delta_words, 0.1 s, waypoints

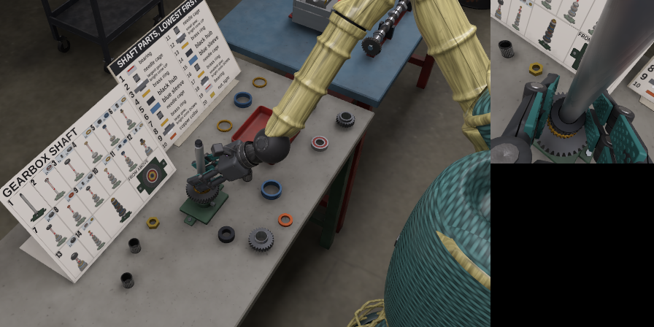R -113 1096 866, -76 64 12, 16 0 99, 43. Base. Camera 1223, 0 77 64, 100 0 0

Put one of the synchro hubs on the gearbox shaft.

R down 6 away 1 tipaway 0 close 15 B500500500
